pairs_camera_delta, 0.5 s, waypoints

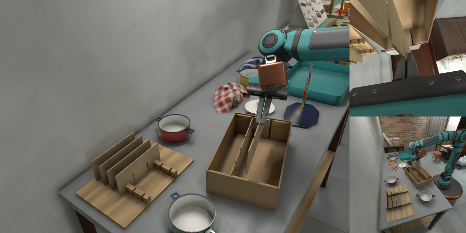R 243 10 809, -26 96 -15, 90 18 -39, 2. Camera 650, -7 -84 -54

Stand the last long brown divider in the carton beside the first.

position x=+18 y=+7 z=+7 rotation rx=+0.1 ry=-0.1 rz=-0.5 grip=-2
